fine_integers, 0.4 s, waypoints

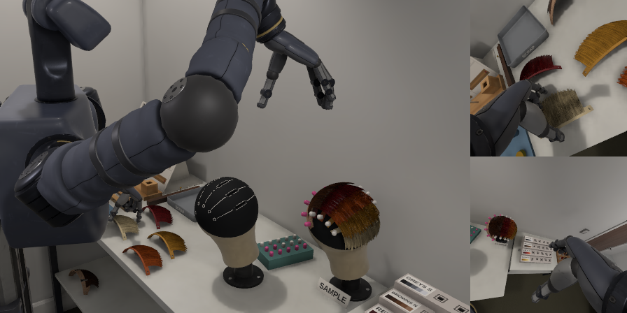R 487 -148 618, 0 0 -100, 100 0 0, 96, tips 15 -12 123, 21 106 124, 4 106 125, -13 107 122, -28 104 102. L 158 540 36, -30 -14 -94, -85 -42 33, 63, tips 15 6 124, 15 -100 125, 6 -44 75, -10 -40 66, -21 -39 60. Base. Camera 189 -1001 849, 20 91 -36, 98 -21 3
48693,-14813,61836,-22224,-22194,12,9600,1494,-1205,12306,2111,10564,12424,395,10632,12532,-1255,10668,12163,-2815,10435,10223,15806,54011,3597,24152,-15012,-2624,6312,1523,613,12434,1546,-10040,12516,604,-4358,7465,-990,-3978,6613,-2100,-3873,5956,0,0,0

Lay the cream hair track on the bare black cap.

48705,-14824,61834,-22224,-22192,11,9600,1492,-1200,12307,2113,10562,12425,393,10631,12533,-1256,10666,12164,-2815,10434,10224,15809,54020,3592,24156,-15010,-2621,3867,1532,26,12458,1449,-9391,12546,613,-4377,7480,-995,-3987,6612,-2067,-3873,5935,0,0,0
